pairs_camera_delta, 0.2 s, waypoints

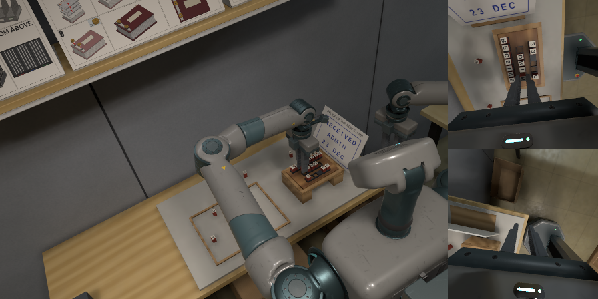R 587 12 1310, 17 71 68, 54 51 -67, 28. L 288 64 1354, 16 71 69, 47 56 -68, 15. Base. Camera 1968, -17 -71 -69

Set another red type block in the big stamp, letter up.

R: position x=+0 y=+0 z=+0 | L: position x=+2 y=+2 z=+3 rotation rx=+0.0 ry=+0.2 rz=+0.0 grip=-6 | base forward=+0 left=+0 turn_left=+0.0
